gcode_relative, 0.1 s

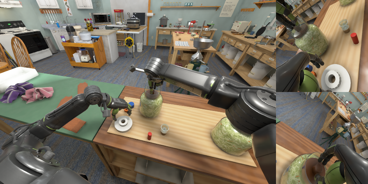R 566 152 198, 5 1 -100, 99 9 5, 31, tips 15 24 124, 24 70 126, 6 70 125, -10 41 61, -22 40 55. L 392 266 93, 1 0 -100, -83 56 0, 68, tips 15 -6 124, 23 -88 126, 6 -88 125, -10 -40 66, -22 -39 59. Base. Camera 102 38 558, 71 32 -63, 41 -91 0

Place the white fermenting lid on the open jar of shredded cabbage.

T1 G91 G1 X0.1 Y-5.0 Z9.6 A2.5 B0.6 C0.0 S32.1
T1 M100 (ring) 0.0 0.8 1.6
T1 M100 (little) -0.4 0.7 1.3
T2 G91 G1 X-0.2 Y0.4 Z0.0 A0.0 B0.0 C0.0 S68.0
